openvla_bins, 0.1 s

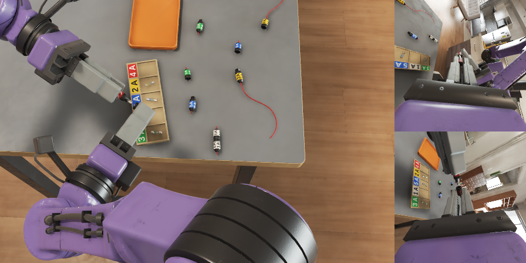R -86 -25 677, 46 -74 48, 35 -35 -87, 11. L -133 -65 675, 81 57 10, -11 31 -94, 11. Camera 769, 0 -36 -93

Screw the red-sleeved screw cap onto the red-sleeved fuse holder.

127 128 128 127 129 128 0 128 128 128 128 128 128 0
